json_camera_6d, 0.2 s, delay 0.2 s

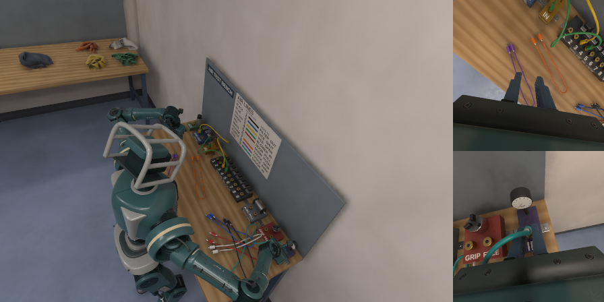R 282 494 1357, 51 31 80, 48 67 -57, 14. L -268 -77 1535, 2 51 86, 84 45 -29, 27. Base. Camera 1344, 13 -70 -70
{"right": {"position": [0.282, 0.494, 1.357], "rotation": [0.714, -0.673, -0.193, 0.478, 0.670, -0.569], "gripper": 0.014}, "left": {"position": [-0.268, -0.077, 1.535], "rotation": [0.541, -0.729, 0.419, 0.841, 0.455, -0.294], "gripper": 0.027}, "base": [0.000, 0.000, 0.000]}

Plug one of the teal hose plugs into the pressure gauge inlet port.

{"right": {"position": [0.277, 0.502, 1.364], "rotation": [0.714, -0.673, -0.193, 0.477, 0.670, -0.568], "gripper": 0.000}, "left": {"position": [-0.268, -0.077, 1.535], "rotation": [0.541, -0.729, 0.419, 0.841, 0.455, -0.294], "gripper": 0.027}, "base": [0.000, 0.000, 0.000]}
